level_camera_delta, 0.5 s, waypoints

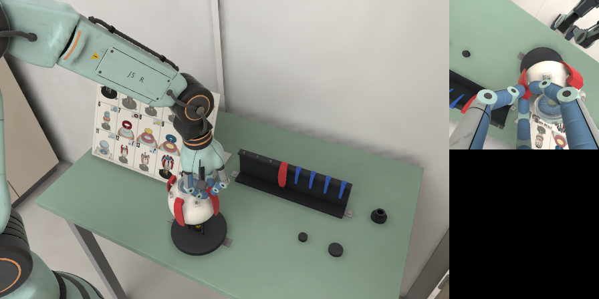R -68 647 538, 8 100 -2, -89 8 44, 11, tips 0 -7 145, 15 8 146, -14 7 147. Base. Camera 1646, -4 70 72, 100 6 0

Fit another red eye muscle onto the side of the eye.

R500504500500500501489t499501500i491498496m512498495 B500500500
